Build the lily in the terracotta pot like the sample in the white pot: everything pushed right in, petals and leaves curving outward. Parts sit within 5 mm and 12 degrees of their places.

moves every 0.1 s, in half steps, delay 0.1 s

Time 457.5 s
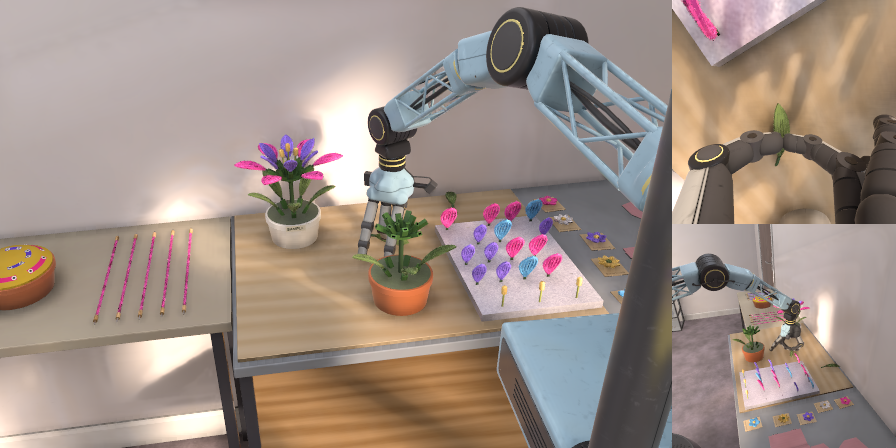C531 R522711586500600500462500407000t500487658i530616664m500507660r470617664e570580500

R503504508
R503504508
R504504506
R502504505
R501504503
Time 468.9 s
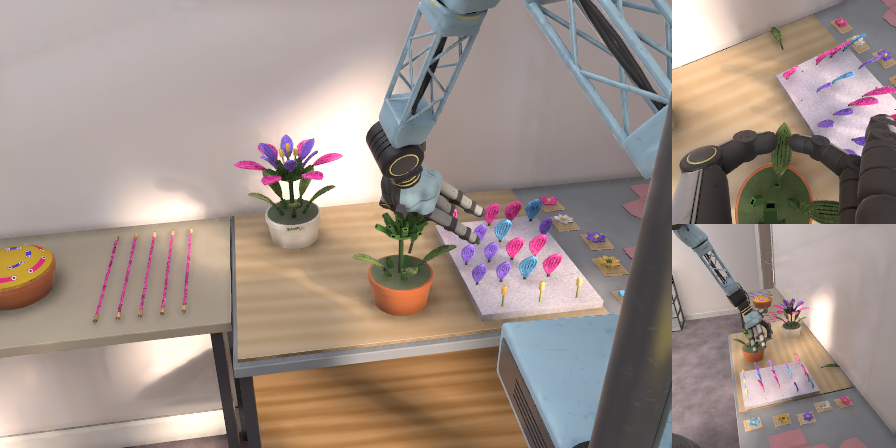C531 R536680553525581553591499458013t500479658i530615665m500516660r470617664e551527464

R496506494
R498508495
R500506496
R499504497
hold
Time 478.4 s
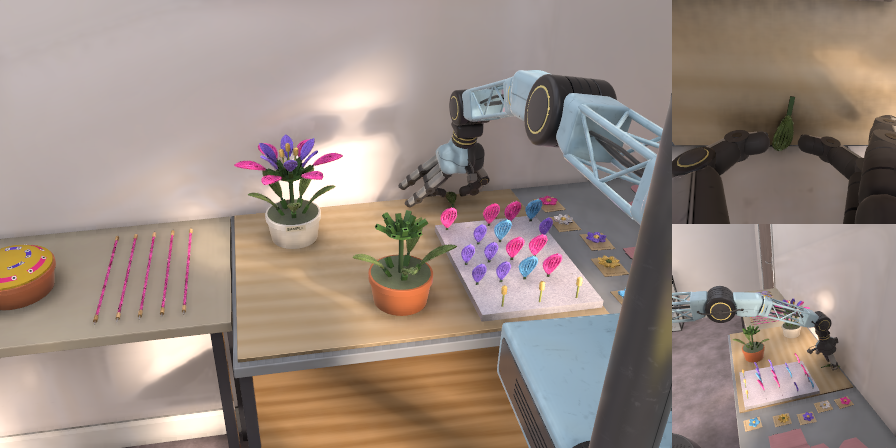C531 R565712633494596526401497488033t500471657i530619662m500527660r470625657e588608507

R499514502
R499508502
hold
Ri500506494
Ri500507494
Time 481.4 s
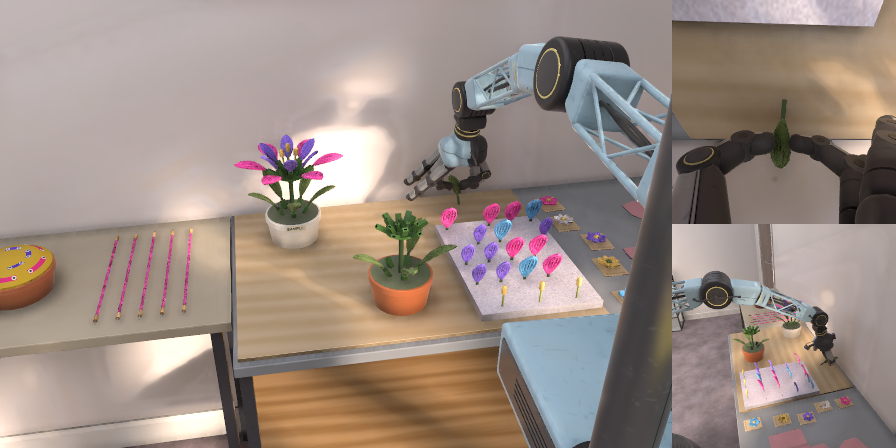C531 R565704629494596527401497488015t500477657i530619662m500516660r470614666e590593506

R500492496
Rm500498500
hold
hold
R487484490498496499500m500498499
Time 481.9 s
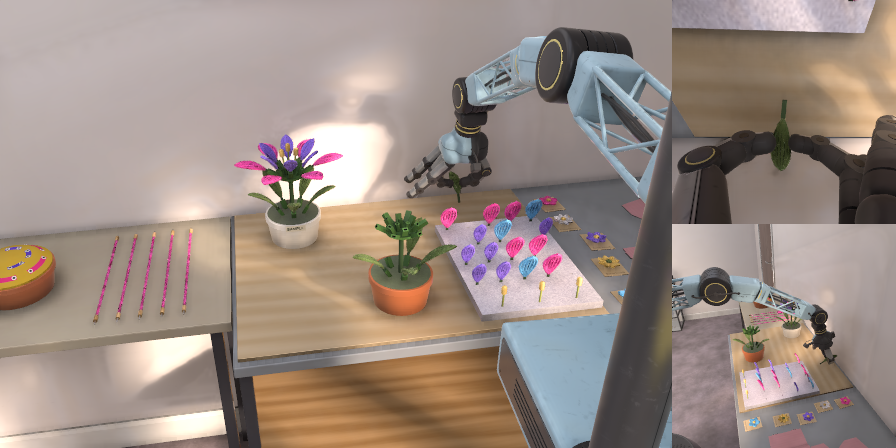C531 R566702628494596527401497488014t500478658i530619662m500515660r470614666e590589506

R469470482495492496500t500502500
R431464483491484491500
R399476486487476490500
R381488478483472488500
R380494460482470487500
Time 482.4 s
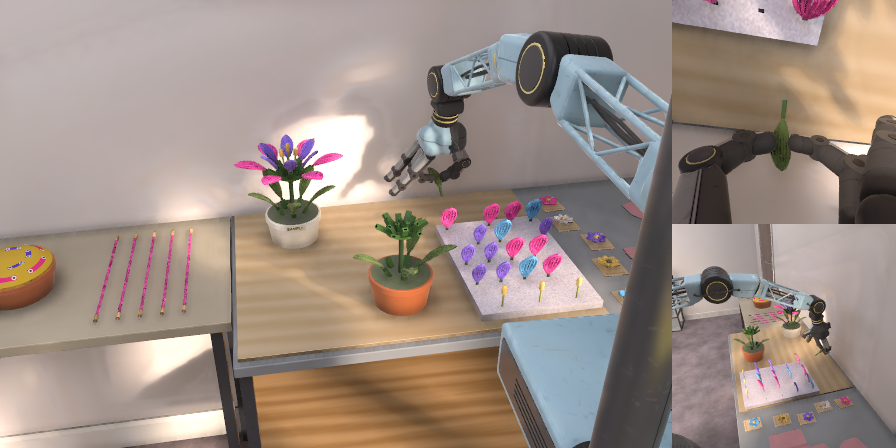C531 R550696624496598519403501474013t500479658i530619662m500515660r470614666e583590505

R394500433482468487500
R414510414481466489500
R449516407482470492500
R479522410483476495500
R496530415485480495500
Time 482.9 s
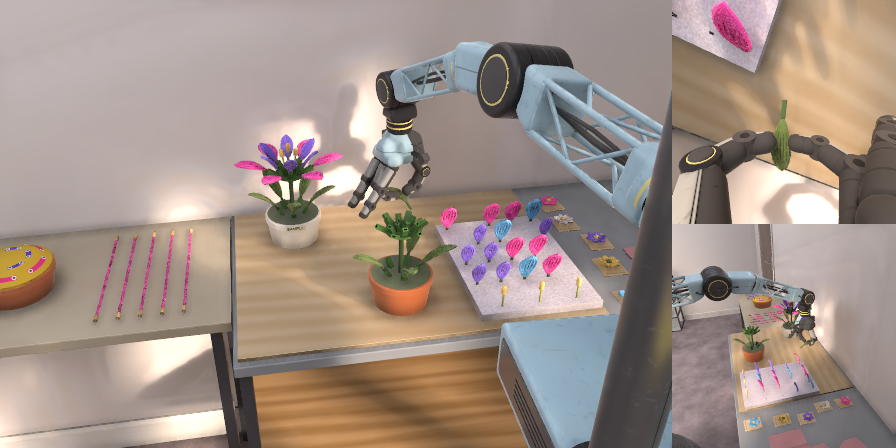C531 R528698605503600503414504448013t500479658i530619662m500515660r470614666e567593502

R506542426488484497500
R513552442490488498500
R512546468
R506534485497498501500
R502516496
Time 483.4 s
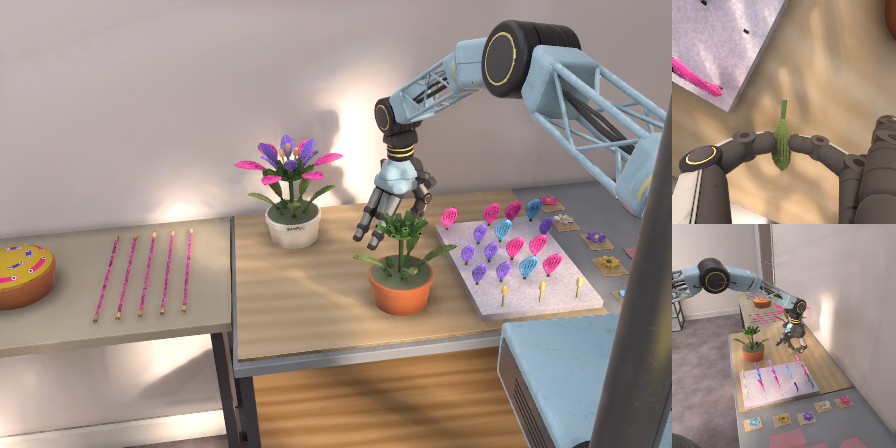C531 R530709590505600496421502439013t500479658i530619662m500515660r470614666e568584501

hold
hold
hold
Rt500502498m500498499
Rt500503498i500498502m500497499r500503497
Ri500496503r500502499
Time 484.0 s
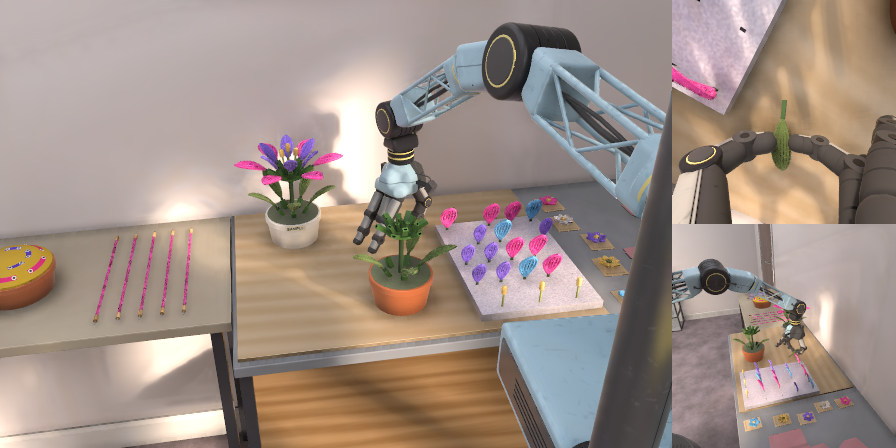C531 R530710590505600496421501439013t500479658i530619662m500515660r470614666e569585501

Rt500503498i500495504m500496499r500501499
Ri500496503r500501499
Ri500496503
Ri500498502r500496503
Ri500498501r500495503
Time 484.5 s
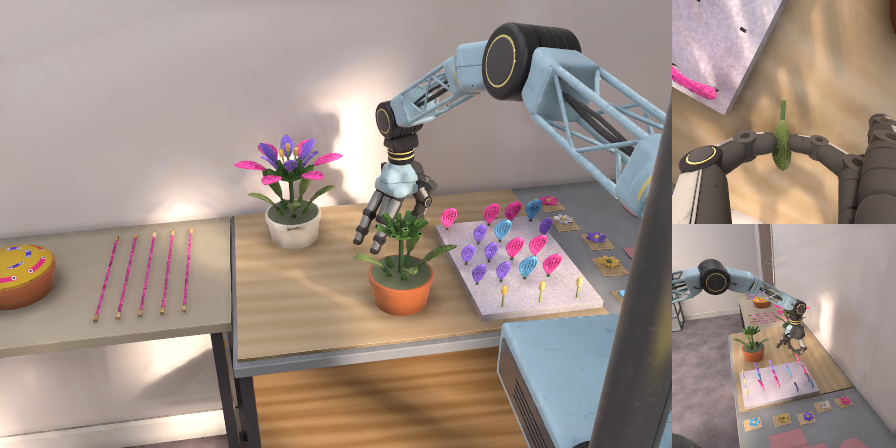C531 R530710590505600496421501439011t500479658i530613667m500514660r470613666e569585501

hold
R500508500t500502499i500501499m500498499r500499500
R500516500i500506496r500499500
R500518500i500508494
R500514500i500508494m500499500r500501499
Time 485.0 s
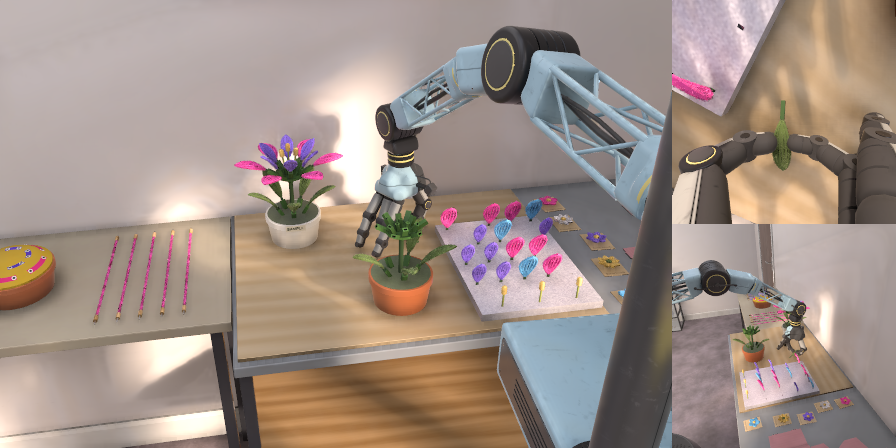C531 R530712590505600495421501439011t500480658i530610669m500514660r470608669e568587501

R501508498r500503498
R501506498i500506495r500504497
Rr500504498
Ri500506495r500503498
Rr500502499
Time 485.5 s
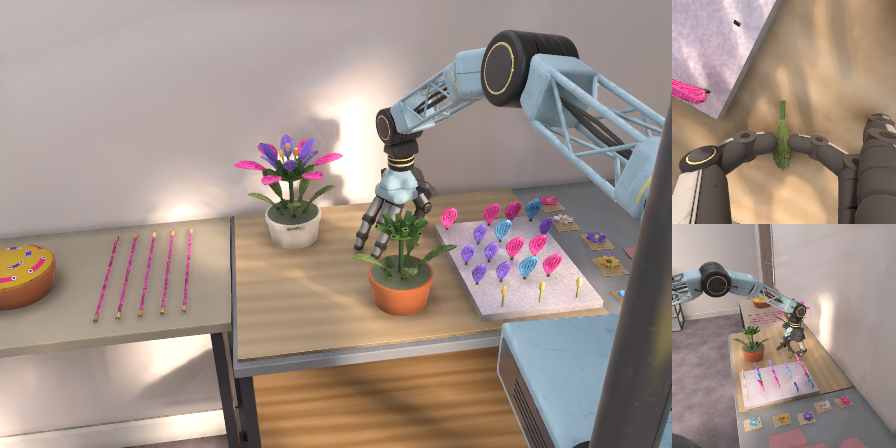C531 R530714590505600495421501439011t500480657i530613667m500514660r470613666e568588501

hold
Rt500501500i500504497r500501499
Ri500501499m500499500r500499500
Rt500499500i500499500m500501500
hold
Rt500498500m500502500
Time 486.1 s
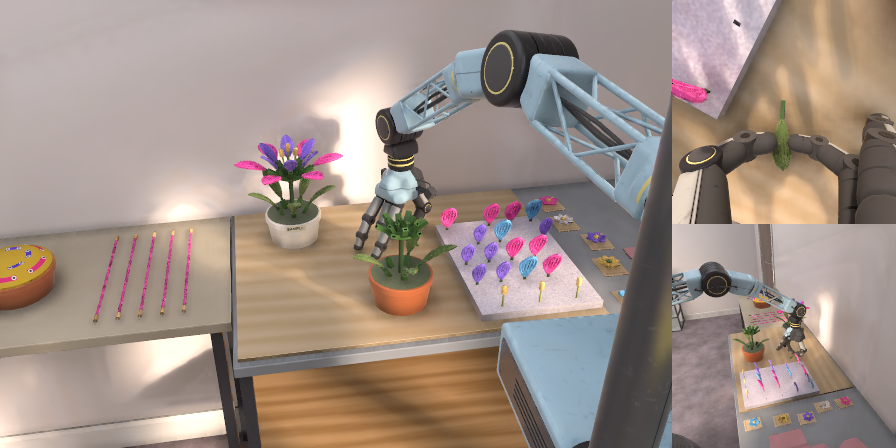C531 R530714590505600496421501439012t500479658i530610669m500515660r470612666e568588501

hold
Rt500496500m500504500
Rt500494500i500508494m500508500r500504498
Rt500491501i500513490m500511500r500508495
Rt500492501m500510500r500509493
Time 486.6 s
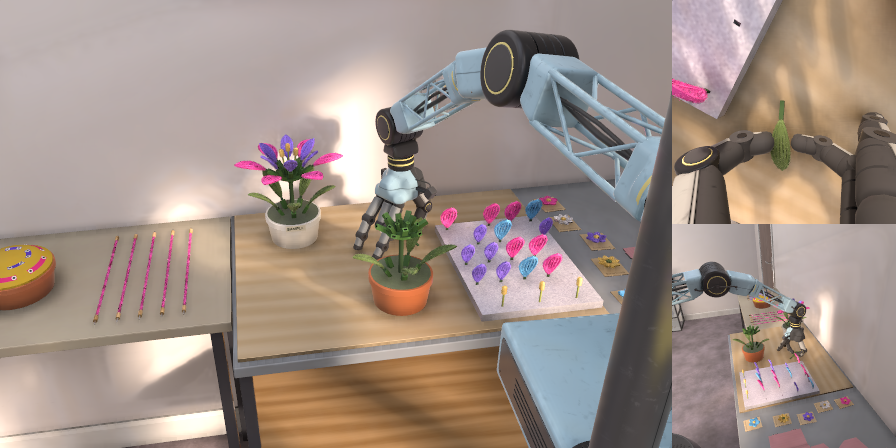C531 R530714590505600496421501439022t500475658i530608670m500520660r470615665e568588501

Rt500495500i500509493r500507494
Rr500505496
Ri500505496
hold
Ri500505496
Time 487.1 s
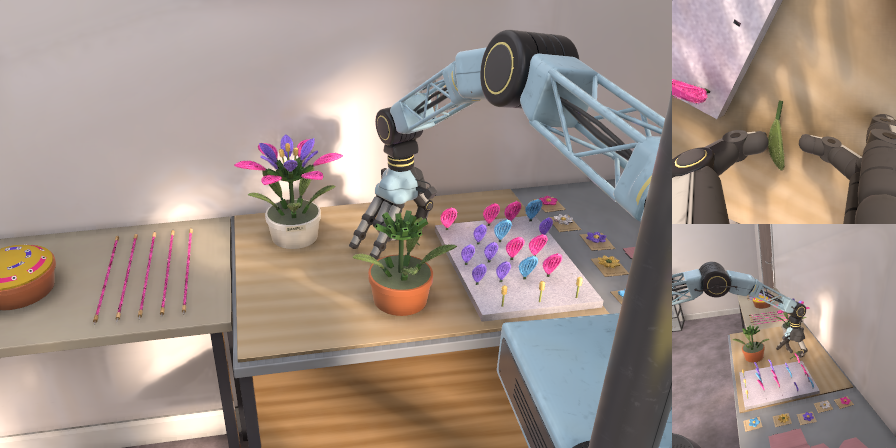C531 R530714590505600496421501439036t500469658i530616664m500529660r470625657e568588501

R502494501t500501500i500505496
R502488501i500505496
R500478500i500505495r500500499
R500472500
R500468500r500501499
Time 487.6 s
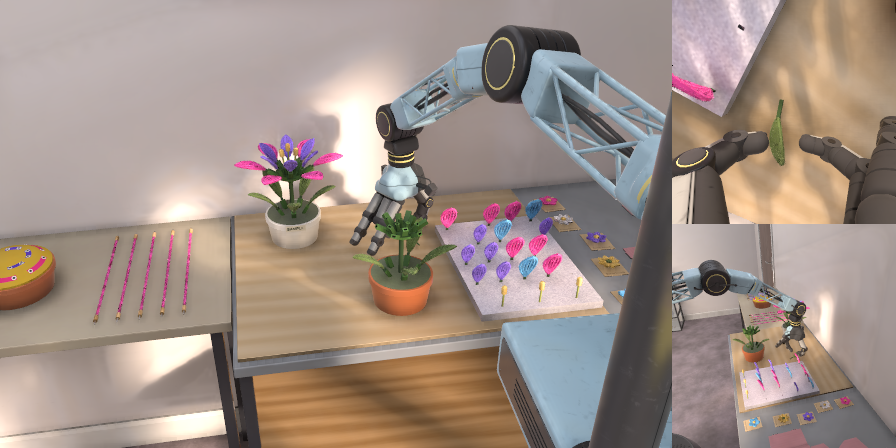C531 R530711590505600496421501439036t500469658i530622659m500529660r470623658e569586501

R500468500r500505496e494476493
R500476500r500505496
R498486499r500503497
hold
hold
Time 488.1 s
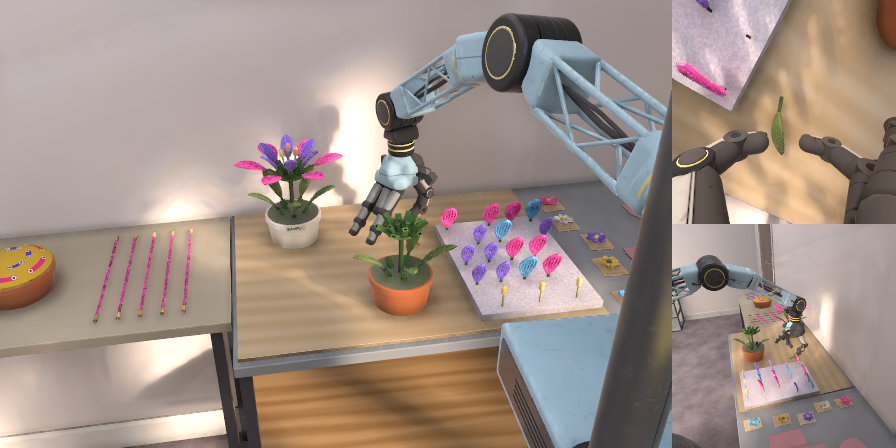C531 R530705590505600496421501439036t500469658i530624657m500529660r470624658e568581500

Rr500503498
hold
R502498501500502500500t500502500m500498500r500502498
R498492504499508502500t500505500m500495500
R496486509497520503500
